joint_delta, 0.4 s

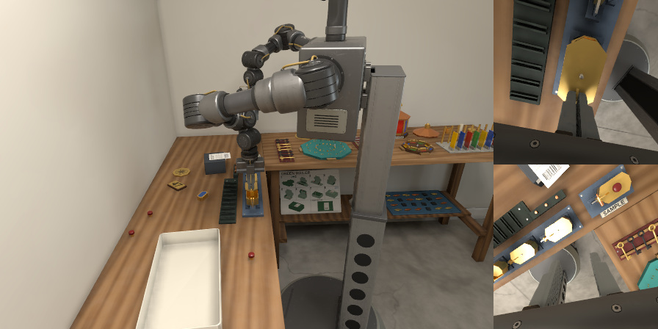R joints 107 49 -121 121 -70 1 -21, 441 -339 284, 0 0 -100, -1 -100 0, 40. L joints 77 0 -115 108 -70 -20 -52, 343 32 120, 0 0 -100, -94 -35 1, 2. Torso joints 901. Base. Camera -37 1091 762, 31 -84 -43, -94 -33 -4

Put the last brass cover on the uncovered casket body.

R500501500501500499501500 L500500500499501500498498 B500500499
